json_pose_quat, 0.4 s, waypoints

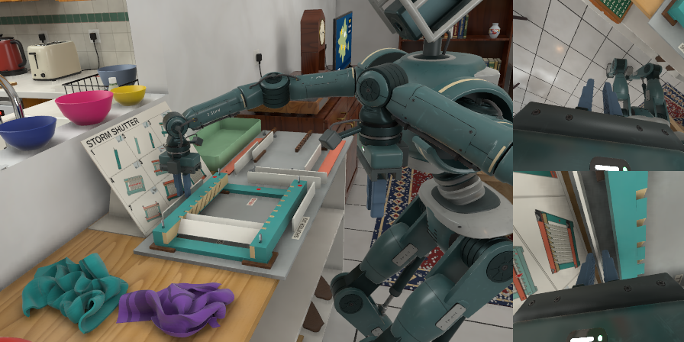R 645 -208 59, 0 -1 -100, -91 41 0, 15. L 255 330 253, 0 0 -100, -8 -100 0, 18. Base. Camera 490 992 616, -5 -92 -39, -100 7 -5
{"right": {"position": [0.645, -0.208, 0.059], "rotation": [0.001, 0.542, -0.840, 0.003], "gripper": 0.015}, "left": {"position": [0.255, 0.330, 0.253], "rotation": [0.001, 0.999, -0.038, -0.001], "gripper": 0.018}, "base": [0.000, 0.000, 0.000]}

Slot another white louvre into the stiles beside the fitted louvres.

{"right": {"position": [0.646, -0.208, 0.048], "rotation": [0.000, 0.542, -0.841, 0.003]}}
